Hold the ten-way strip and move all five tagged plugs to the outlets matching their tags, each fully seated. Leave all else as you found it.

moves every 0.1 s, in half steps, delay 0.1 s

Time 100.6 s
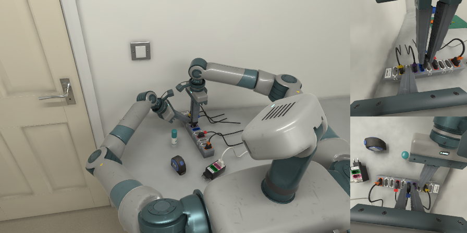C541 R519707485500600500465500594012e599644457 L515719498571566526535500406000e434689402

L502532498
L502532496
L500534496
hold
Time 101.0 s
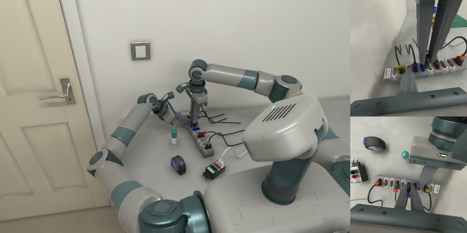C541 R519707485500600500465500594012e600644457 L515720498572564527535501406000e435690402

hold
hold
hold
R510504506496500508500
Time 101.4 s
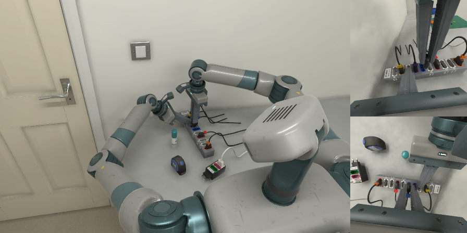C541 R519707485500600500465500594012e599645457 L515720498572563528535501406000e435691402

R520510509494500516500
R524518511491500524500
R520522507491500524500
R512528504492500518500
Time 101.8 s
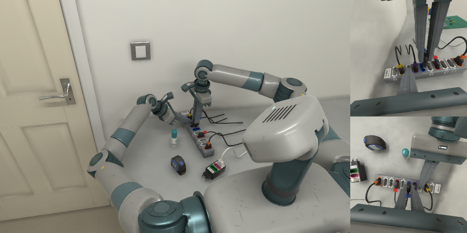C541 R522709486492600497466500594012e605647457 L515720498572563528535501406000e435691402

R506530502
R502528502
R500524504
R500518504
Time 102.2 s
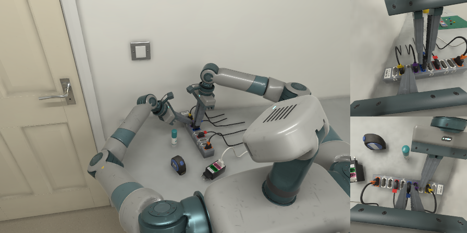C541 R523713486486599495465500594012e610652457 L515720498572563528535501406000e435691402

R500516502
R500520502
R500524502
R500520500
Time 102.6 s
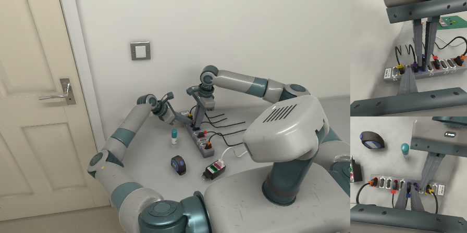C541 R523716487486599495465500594012e610654457 L515720498572563528535501406000e435691402

hold
hold
hold
R500514500
R500526500e496510500
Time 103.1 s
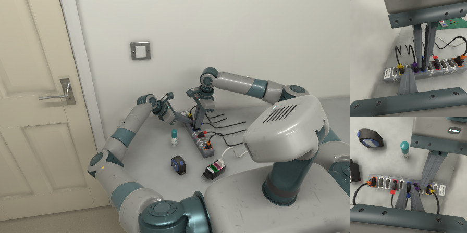C541 R523718487486599495465500594012e610655457 L515720498572563528535501406000e435691402

R500538500e500518498
R498542500e498516498
R498534500e496518498
R498532500e496518498
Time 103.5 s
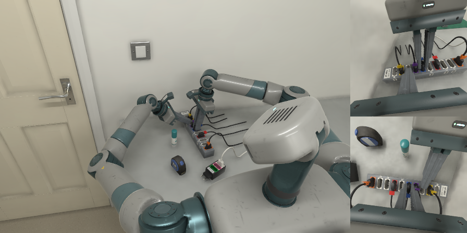C541 R523721487486599495465500594012e610656456 L515720498572563528535501406000e435691402

Re498516498
R500526500
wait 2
R500510498
R500498498498500502510
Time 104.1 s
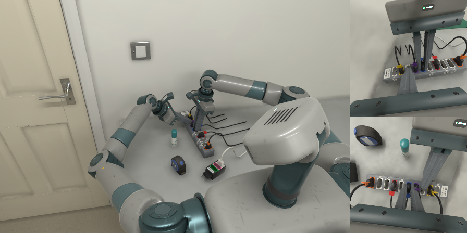C541 R523721487486599495465500594012e610656457 L515720498572563528535501406000e435691402

R500496496498500502503
R500490500
R502472502
R506448500500500500500
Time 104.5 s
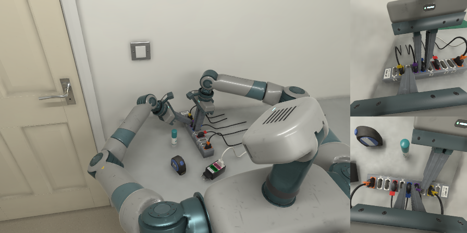C541 R523721487486599495465500594016e610656456 L515720498572563528535501406000e435691402

R504416500
R502392498 L500530494
R494380496e488430502 L500510494e510504504
R490382496500500500540 L498488492e498482508
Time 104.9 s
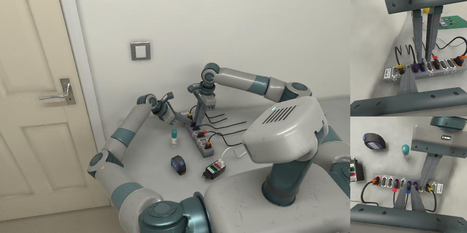C541 R523708487486599495465500594015e611648457 L515720498572564528535501406000e435691402

R490404496500500500540 L488464490e486470506
R494428496500500500540 L474442487
R498456494500500500540 L464424483
R500476494500500500540 L459422479500500500540
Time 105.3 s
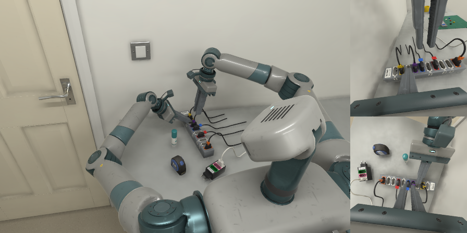C541 R522695487486599495465500594015e609641457 L514717497571566526535500406000e433688402

R500492494500500500521 L466438483500500500540
R500498498 L474454489500500500540
L486472492500500500526
hold
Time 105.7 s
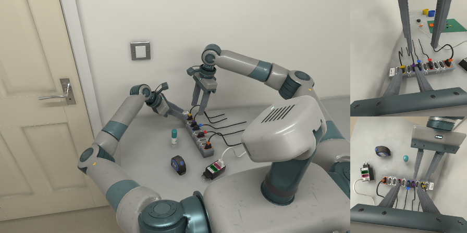C541 R522692486486599495465500594060e609639457 L508706495571566527535500406057e427683401

hold
hold
hold
hold
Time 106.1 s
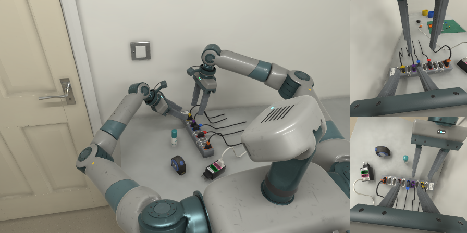C541 R522692486486599495465500594060e609639457 L507705494571566527535500406060e427682401

hold
hold
hold
R502498496 L500500498
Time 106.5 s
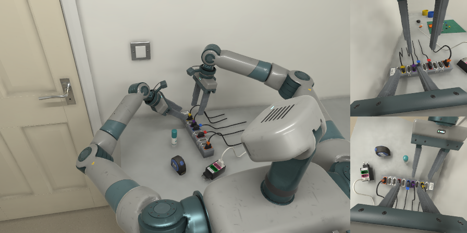C541 R522692486486599495465500594060e609639457 L507705495571566527535500406060e427682401

hold
hold
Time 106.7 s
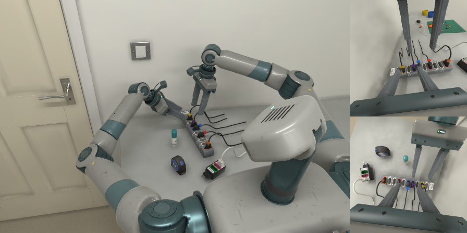C541 R522692486486599495465500594060e609639457 L507705495571566527535500406060e427683401

L502500498
hold
hold
hold
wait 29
done
